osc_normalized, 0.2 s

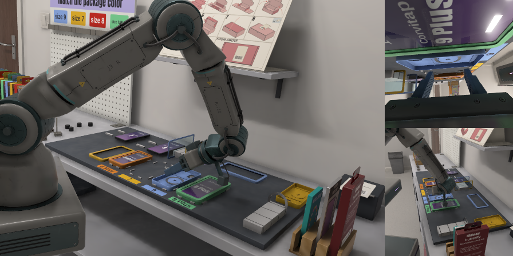R 481 87 820, -33 71 -61, -91 -42 0, 61. Base. Camera 16 -801 1223, 48 84 -26, 88 -47 9

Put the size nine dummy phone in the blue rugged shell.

[0.085, 0.040, 0.240, -0.109, -0.066, 0.184, -0.11, 0.000, 0.000, 0.000]
